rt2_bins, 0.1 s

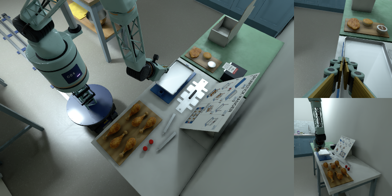R 618 426 91, 0 74 -67, 100 0 0, 2. Base. Camera 982 -157 956, -32 35 -88, 74 67 -1

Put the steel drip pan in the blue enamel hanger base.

0 128 128 128 128 128 128 255 128 128 128
